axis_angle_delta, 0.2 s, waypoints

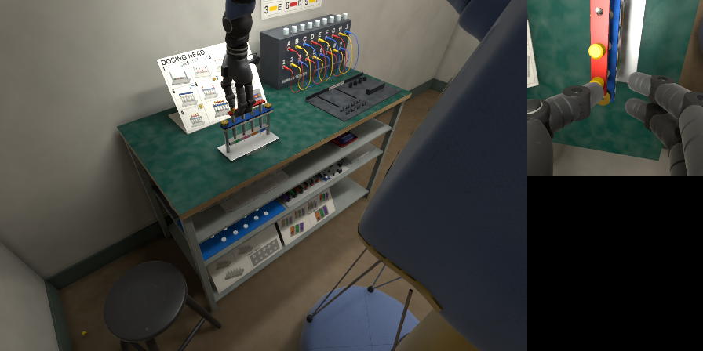R 702 63 1008, 16 -2 -99, -98 8 -16, 24, tips 0 -24 177, 15 22 178, -15 23 178. Base. Camera 25 554 1474, 54 -49 -68, -67 -74 -1

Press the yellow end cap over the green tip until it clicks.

position: -0.1 0.0 -1.5; rotation: -0.17 0.98 0.07 0.2; gripper: 2.5; thumb: 0.0 -0.1 0.0; index: 0.0 0.0 0.0; middle: 0.0 0.0 0.0
base: 0.0 0.0 0.0
